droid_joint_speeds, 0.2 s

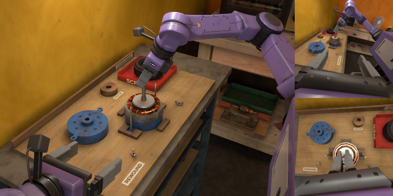R joints 125 57 76 110 63 99 21, 540 -229 158, 44 1 -90, 2 -100 0, 11. L joints 143 54 36 95 38 -84 112, 491 158 221, -11 -95 -28, -99 11 3, 94. Torso joints 618. Camera 243 531 682, 28 -76 -58, -93 -36 2

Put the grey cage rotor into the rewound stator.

[-0.08, 0.04, -0.04, 0.08, -0.04, -0.11, 0.09, 1.00, 0.00, 0.00, 0.00, 0.00, 0.00, 0.00, 0.00, 0.00, 0.000]
